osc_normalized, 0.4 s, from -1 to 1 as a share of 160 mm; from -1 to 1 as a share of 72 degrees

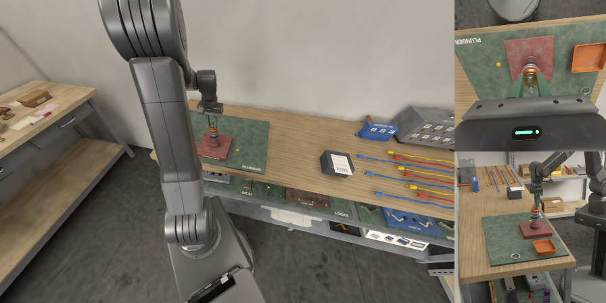R 459 -240 200, -1 0 -100, 65 76 0, 26. Base. Camera -101 -36 708, 56 -29 -77, -46 -89 0

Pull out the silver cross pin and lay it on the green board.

[-0.010, 0.011, -0.003, 0.000, 0.000, 0.000, 0.85, 0.000, 0.000, 0.000]
